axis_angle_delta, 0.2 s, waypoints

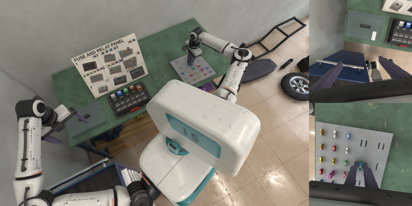R 423 -571 874, 0 0 -100, 95 -32 0, 21. L 468 283 1116, 0 0 -100, 0 -100 0, 128. Base. Camera 25 133 1822, 34 -27 -90, -71 -70 -5

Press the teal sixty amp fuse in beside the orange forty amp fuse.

right position: 0.0 0.0 0.0; rotation: -0.49 -0.87 -0.04 0.5; gripper: 0.0
left position: 0.0 0.0 0.0
base: 0.0 0.0 0.0
